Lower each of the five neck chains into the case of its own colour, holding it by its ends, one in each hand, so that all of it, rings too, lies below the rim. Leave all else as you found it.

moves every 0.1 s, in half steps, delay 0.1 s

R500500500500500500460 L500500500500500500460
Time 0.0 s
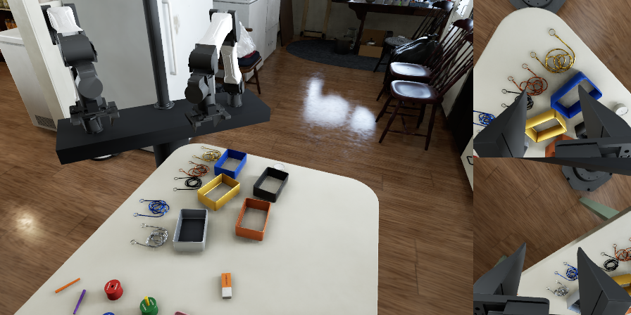C536 R392623461501600500592499539075 L474638485501600500592500538075

R512508503500496498460 L500504502500496500460
R531520510501490494460 L499510506500488502462
R551536517500482492500 L497522514501480504500
R570548524500476490500 L497528520501476504500
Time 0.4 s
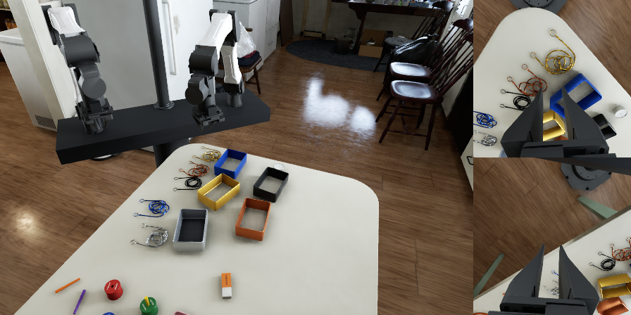C536 R395625461503600500591497542022 L474639485500600500591500542028

R582554528499472487500 L499532522501470502500
R592558535498468483500 L500534525501466502500
R597560541497466481500 L500538527501464502500
R600562545497466481500 L499542529501464502500
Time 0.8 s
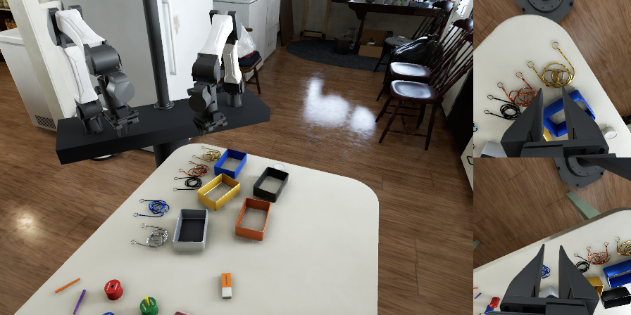C536 R411634466513599498580491559022 L473647490499600503582499558028

R598560545497468481500 L499544531501464502500
R594558546495468480500 L499542531501464504500
R587552546495472480500 L499538529501464504500
R579548546495474480500 L500534525501468504500
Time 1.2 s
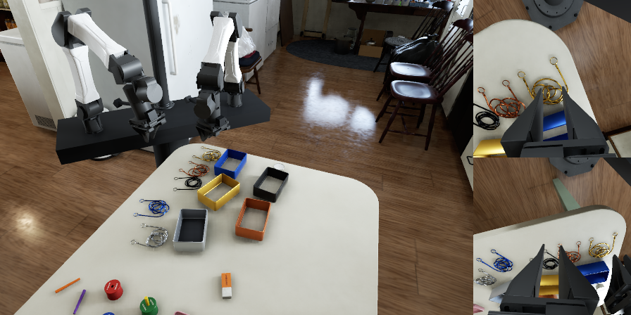C536 R429643473526596498565484575022 L473656496497600505567498574028

R567542539496478483500 L499530520499472504500
R552536531498482485500 L499522514499476504500
R534528523498488491500 L498512508498482501500
L500504502
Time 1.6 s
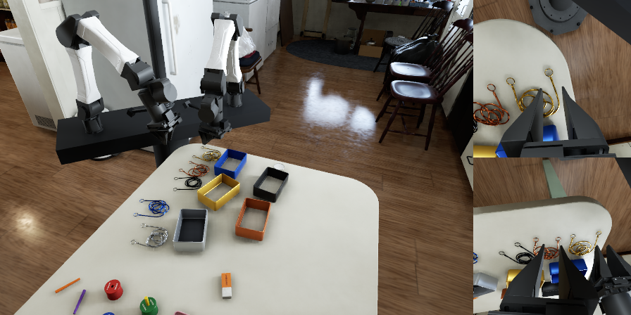C536 R441649479538593498552480583022 L473661499495600505554498584028

R504512509502496500500
hold
hold
L500506500500498502500
L497522503501498502500
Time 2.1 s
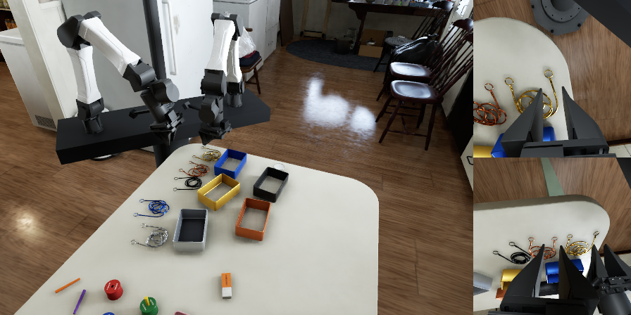C536 R442650480539592498551480584022 L473662500495600505552498585028

L497534505
L499538506
L501532504
L501524504
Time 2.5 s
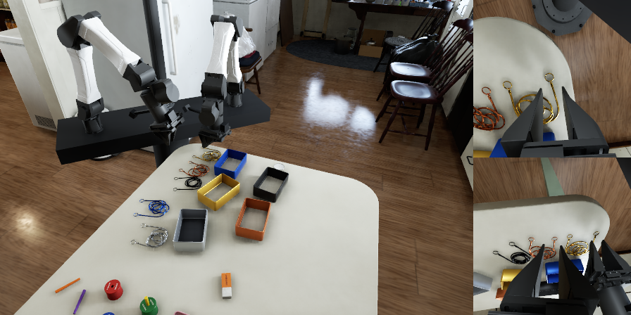C536 R442650480539592498551480584022 L472666500495600504552499585028

L501520504
L502520507502498499500
L506520508503498497500
L510522509503498495472
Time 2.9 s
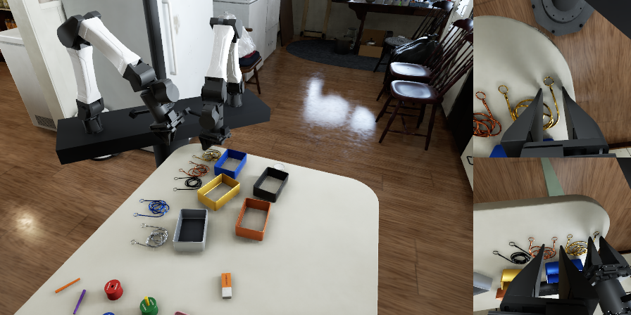C536 R442650480539592498551480584022 L472668500495600505552499585028

L510522511
L508522508503498495500
hold
hold
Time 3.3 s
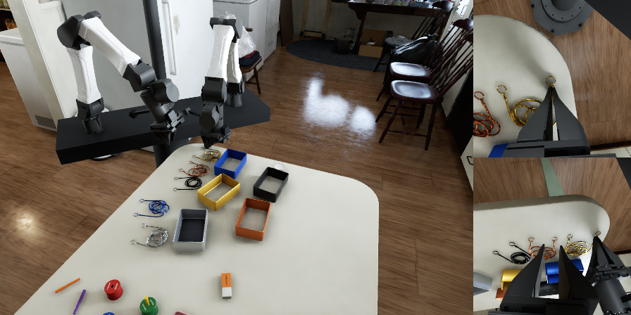C536 R442650480539592498551480584022 L473668500496600505552498585003

hold
R514510503501498511500 L508492508493498502500
R531512501501498519500 L508460510484498508500
R553516503500498525500 L514438526479498511500
R567518504500496527500 L518430533475496510500
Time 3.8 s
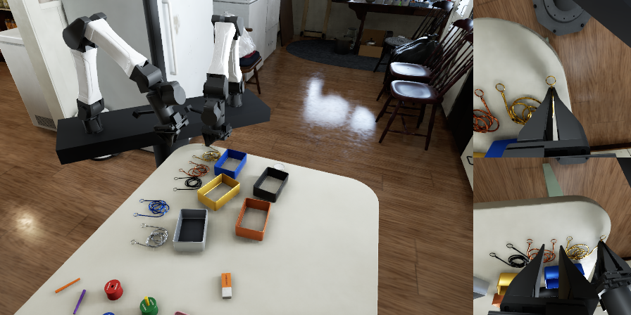C536 R445652480532595499552484584022 L474665502493600501552503586003

R576526509498496526500 L525444549477494509500
R578534511496496526500 L526462560484494506500
R565542514494496523500 L525480558488494505500
R552546513495496521500 L521488548489494503500
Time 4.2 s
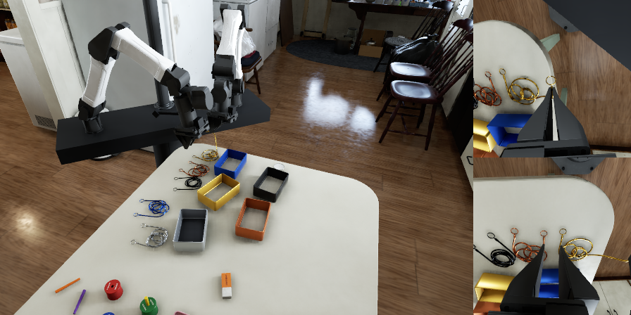C536 R459656481517598498551493586022 L478656510488598486548518586003

R529534509496498516500 L513494532
hold
L502500507500500502500
hold
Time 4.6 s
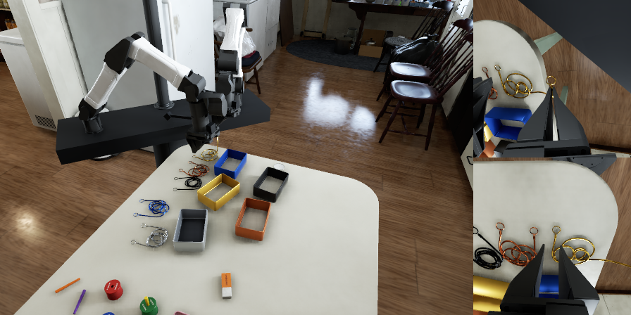C536 R464660482510599496550499587022 L480654515488598482546522586003

hold
hold
hold
R495526511501500502506
R486546521503500503500
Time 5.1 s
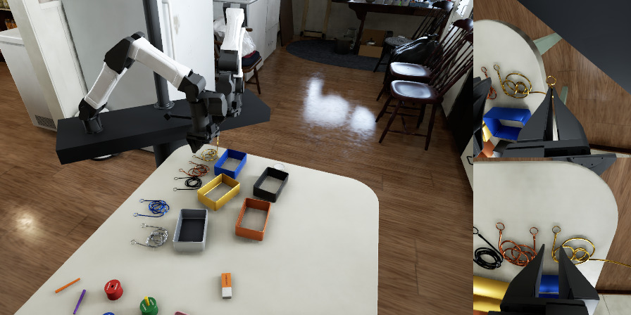C536 R464660482510599496550499587022 L480654515488598482546522586003

R484552523503500503500
R485544517502500500500
R491534510
R491530510501500502500
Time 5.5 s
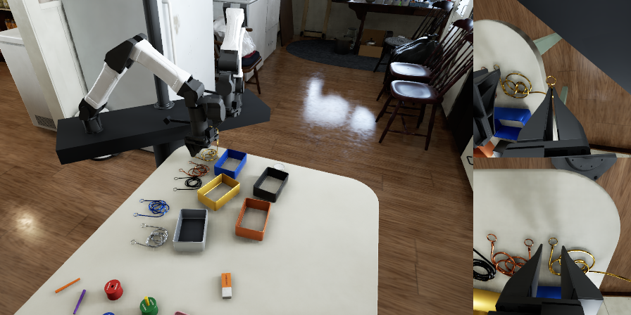C536 R462667485510599497550498587028 L480654515488598482546522586003

R494524509503500503500
R494526509
R491528510503500505500
R489532510503500505472
hold
